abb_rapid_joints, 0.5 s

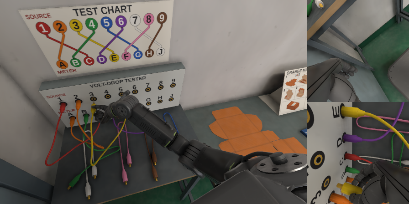R joints 27 9 -30 90 38 -56 170, 610 19 1081, 73 69 3, -6 10 -99, 13, tips 12 27 104, 20 52 105, 5 54 105, -9 36 47, -19 35 43. L joints -52 5 0 114 0 -46 0, 124 223 792, -34 6 -94, -94 4 34, 81, tips 13 10 103, 18 -89 104, 3 -90 105, -11 -90 102, -24 -88 86. Torso joints 904. Base. Head -26 47. Camera 123 -34 1574, 61 -30 -73, -43 -90 0
T_ROB_R: MoveAbsJ [27.2,9.1,-30.4,90.4,37.6,-56.5,169.5], vmax, fine, tool0;
T_ROB_R: g_MoveTo 13.2;
T_ROB_R: Set_thumb [11.6,27.2,103.9];
T_ROB_R: Set_index [19.8,52.3,105.2];
T_ROB_R: Set_middle [4.7,53.7,105.0];
T_ROB_R: Set_ring [-8.9,35.8,46.9];
T_ROB_R: Set_little [-18.5,35.5,42.8];
T_ROB_L: MoveAbsJ [-51.9,4.8,-0.1,114.4,0.1,-45.5,0.3], vmax, fine, tool0;
T_ROB_L: g_MoveTo 80.6;
T_ROB_L: Set_thumb [12.8,10.4,103.3];
T_ROB_L: Set_index [17.7,-89.2,104.2];
T_ROB_L: Set_middle [3.4,-89.6,105.3];
T_ROB_L: Set_ring [-10.5,-90.1,102.1];
T_ROB_L: Set_little [-23.7,-88.0,85.7];
Set_torso [904.1];
Set_base [0.0,0.0,0.0];
Set_head [-25.7,47.0];

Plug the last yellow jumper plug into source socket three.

T_ROB_R: MoveAbsJ [28.1,10.1,-29.7,85.8,47.0,-50.6,159.8], vmax, fine, tool0;
T_ROB_R: g_MoveTo 0.0;
T_ROB_R: Set_thumb [14.5,51.1,93.2];
T_ROB_R: Set_index [18.0,40.5,101.1];
T_ROB_R: Set_middle [4.3,40.8,99.1];
T_ROB_R: Set_ring [-9.0,35.9,46.6];
T_ROB_R: Set_little [-18.2,35.6,42.9];
